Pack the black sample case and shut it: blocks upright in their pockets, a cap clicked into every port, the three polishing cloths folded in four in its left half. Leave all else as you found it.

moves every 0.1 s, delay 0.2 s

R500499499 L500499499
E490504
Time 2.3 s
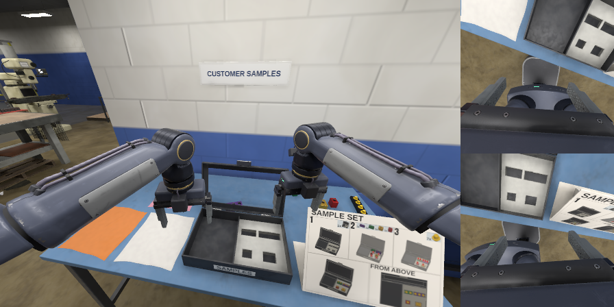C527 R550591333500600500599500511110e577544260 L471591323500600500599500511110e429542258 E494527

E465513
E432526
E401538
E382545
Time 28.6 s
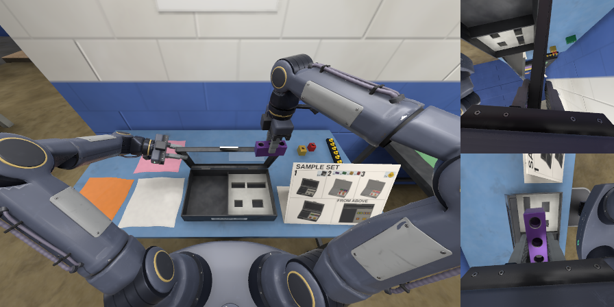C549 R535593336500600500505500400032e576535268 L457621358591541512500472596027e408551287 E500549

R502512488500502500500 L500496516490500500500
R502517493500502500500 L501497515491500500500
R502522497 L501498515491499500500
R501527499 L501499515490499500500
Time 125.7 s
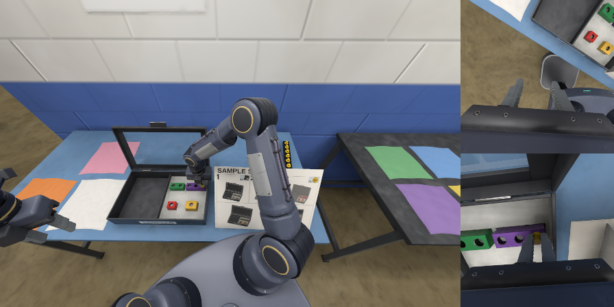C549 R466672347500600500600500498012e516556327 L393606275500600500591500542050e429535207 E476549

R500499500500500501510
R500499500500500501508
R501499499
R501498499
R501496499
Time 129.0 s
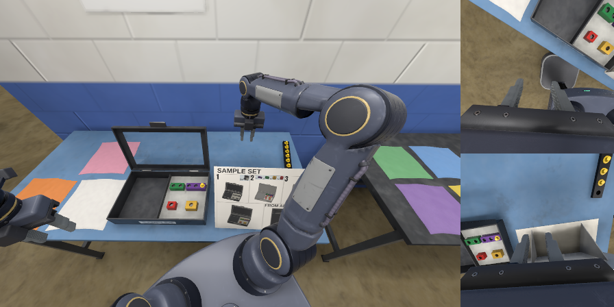C549 R524615371499600500599501490028e556538302 L393606275500600500591500542050e429535207 E476549

R547512516
R546512516501501499500
R546512515501501499500
R545512514
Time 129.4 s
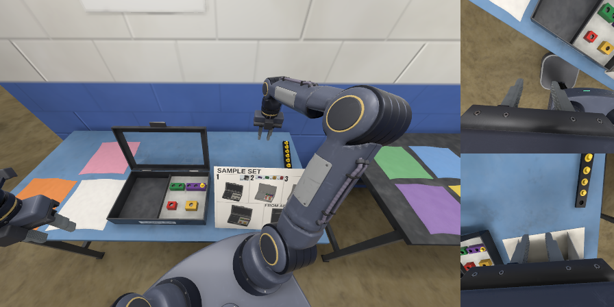C549 R546622379500600500599500488028e558540304 L393606275500600500591500542050e429535207 E476549

R544515514500502500500e510510514
R540520510
R538526507
R533531503501501500500
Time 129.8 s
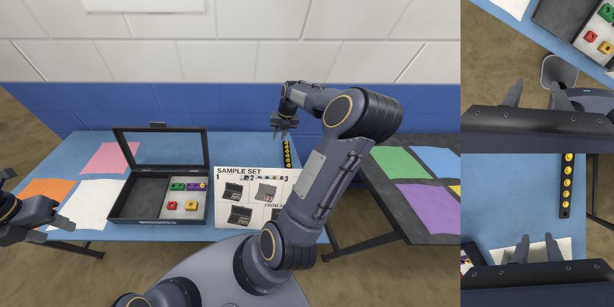C549 R563628384499600500599500486028e562544310 L393606275500600500591500542050e429535207 E476549

R531537500
R528539498500501499500
R527540498500501499500
R524539498
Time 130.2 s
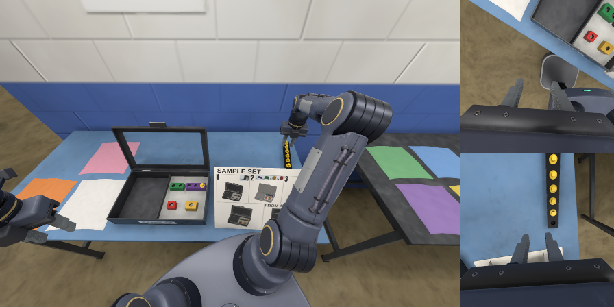C549 R576644385500600500599500485028e566549317 L393606275500600500591500542050e429535207 E476549

R520537498
R515536498501501500500
R510534499
R506530499
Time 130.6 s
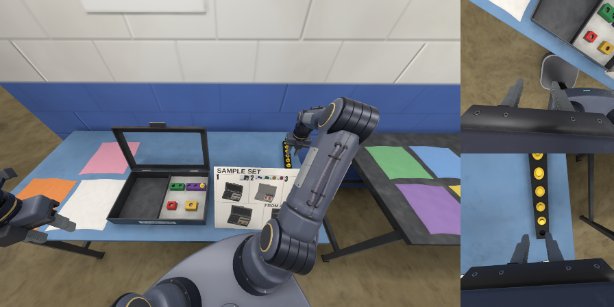C549 R585661385500600500599500484028e569556323 L393606275500600500591500542050e429535207 E476549

R503522499
R501515499
R500510499
hold
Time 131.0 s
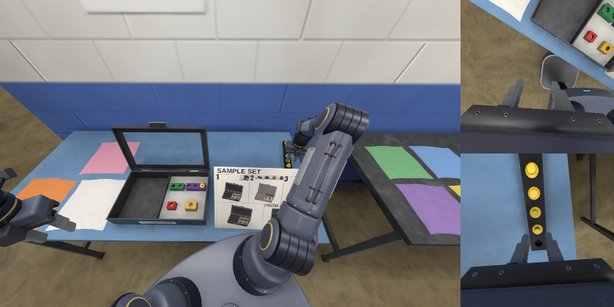C549 R587672385500600500599500483028e571562327 L393606275500600500591500542050e429535207 E476549

R500500499
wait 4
R499499498
hold
hold
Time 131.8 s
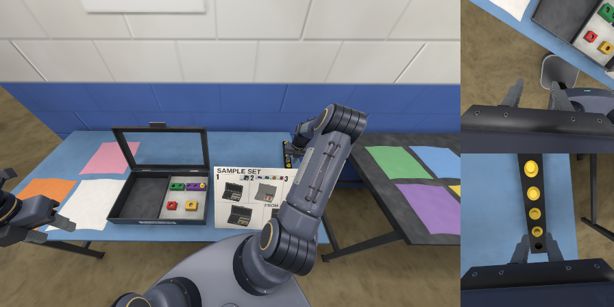C549 R587673385500600500599500483028e571562328 L393606275500600500591500542050e429535207 E476549

hold
R500501499
R500503499
R500506499
R500508499
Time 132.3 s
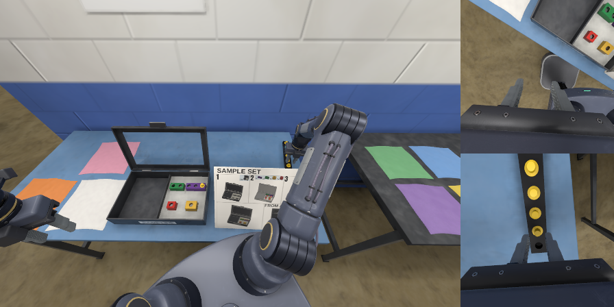C549 R587674385500600500599500483028e571563328 L393606275500600500591500542050e429535207 E476549

R500509499
R500510499
R500509499
R500506499
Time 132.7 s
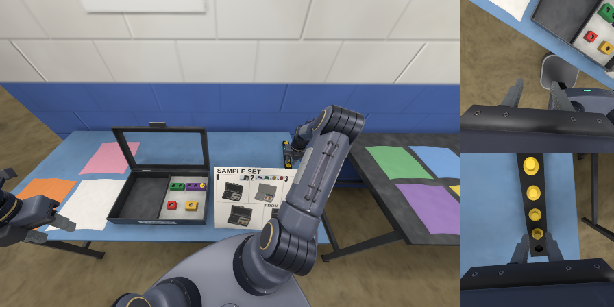C549 R587678385500600500599500483028e572565330 L393606275500600500591500542050e429535207 E476549

R500504499
R500503499
hold
hold
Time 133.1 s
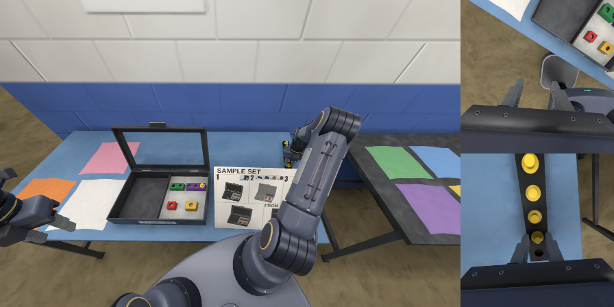C549 R587681385500600500599500483028e572567331 L393606275500600500591500542050e429535207 E476549

hold
R499499499500500500472
hold
R500499498
hold
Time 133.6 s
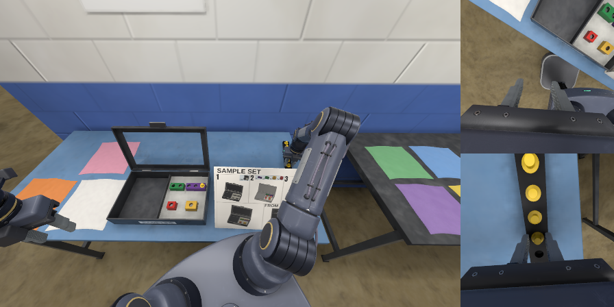C549 R587681385500600500599500483026e572567331 L393606275500600500591500542050e429535207 E476549

hold
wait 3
R500498499
R500497499
R500495499
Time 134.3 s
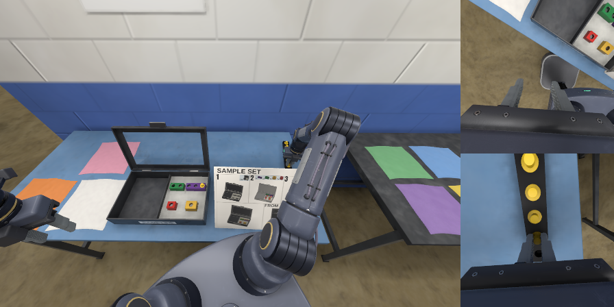C549 R587681385500600500599500483012e572566331 L393606275500600500591500542050e429535207 E476549

R499493499
R499492499
R500489499
R500485499
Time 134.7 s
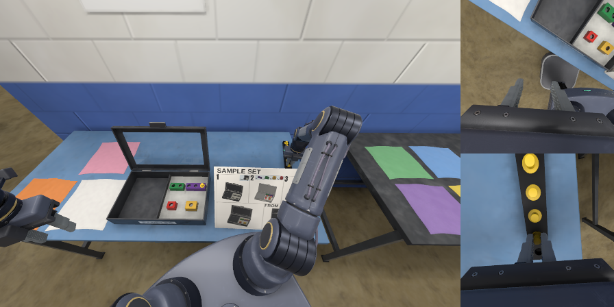C549 R587678385500600500599500483012e572565330 L393606275500600500591500542050e429535207 E476549

R499481499
R497476499
R495471500
R492467499
